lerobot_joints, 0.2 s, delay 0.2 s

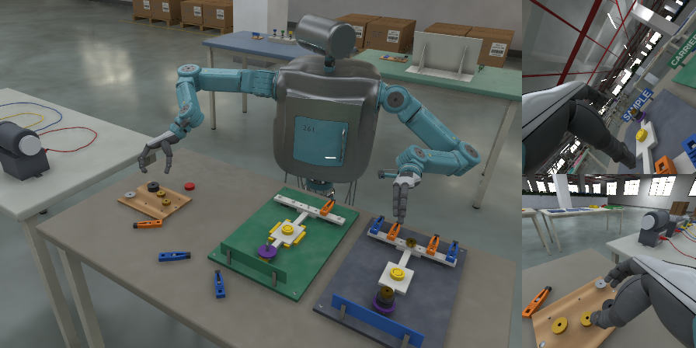R joints 121 91 -121 123 33 -68 136, 511 -486 94, 60 16 -78, 25 -97 -1, 59, tips 15 9 124, 24 84 125, 6 84 125. L joints 26 57 -22 130 1 -51 48, 571 290 131, 70 8 -71, -71 19 -68, 96, tips 15 12 123, 21 -106 124, 4 -106 125. Torso joints 242. Base. Camera 1479 175 748, -82 -25 -51, -30 95 2
{"right_j1.pos": 120.8, "right_j2.pos": 90.9, "right_j3.pos": -120.7, "right_j4.pos": 122.9, "right_j5.pos": 32.6, "right_j6.pos": -67.6, "right_j7.pos": 136.0, "right_grip.pos": 62, "right_thumb_x.pos": 14.7, "right_thumb_y.pos": 9.5, "right_thumb_z.pos": 124.2, "right_index_x.pos": 23.8, "right_index_y.pos": 83.7, "right_index_z.pos": 125.4, "right_middle_x.pos": 6.1, "right_middle_y.pos": 83.7, "right_middle_z.pos": 124.7, "left_j1.pos": 26.4, "left_j2.pos": 57.3, "left_j3.pos": -22.2, "left_j4.pos": 130.1, "left_j5.pos": 0.5, "left_j6.pos": -50.7, "left_j7.pos": 48.3, "left_grip.pos": 100, "left_thumb_x.pos": 15.2, "left_thumb_y.pos": 12.0, "left_thumb_z.pos": 123.1, "left_index_x.pos": 21.2, "left_index_y.pos": -105.7, "left_index_z.pos": 124.2, "left_middle_x.pos": 4.1, "left_middle_y.pos": -106.2, "left_middle_z.pos": 125.3, "t1.pos": 241.9, "forward.pos": 0.0, "left.pos": 0.0, "turn_left.pos": 0.0}

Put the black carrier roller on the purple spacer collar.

{"right_j1.pos": 116.3, "right_j2.pos": 90.9, "right_j3.pos": -123.3, "right_j4.pos": 121.2, "right_j5.pos": 25.9, "right_j6.pos": -65.7, "right_j7.pos": 144.4, "right_grip.pos": 62, "right_thumb_x.pos": 14.9, "right_thumb_y.pos": 9.1, "right_thumb_z.pos": 124.2, "right_index_x.pos": 24.3, "right_index_y.pos": 84.0, "right_index_z.pos": 125.4, "right_middle_x.pos": 6.1, "right_middle_y.pos": 83.9, "right_middle_z.pos": 124.8, "left_j1.pos": 26.4, "left_j2.pos": 57.3, "left_j3.pos": -22.2, "left_j4.pos": 130.1, "left_j5.pos": 0.5, "left_j6.pos": -50.8, "left_j7.pos": 48.3, "left_grip.pos": 100, "left_thumb_x.pos": 15.1, "left_thumb_y.pos": 11.9, "left_thumb_z.pos": 123.1, "left_index_x.pos": 21.2, "left_index_y.pos": -105.6, "left_index_z.pos": 124.3, "left_middle_x.pos": 4.1, "left_middle_y.pos": -106.1, "left_middle_z.pos": 125.3, "t1.pos": 242.0, "forward.pos": 0.0, "left.pos": 0.0, "turn_left.pos": 0.0}
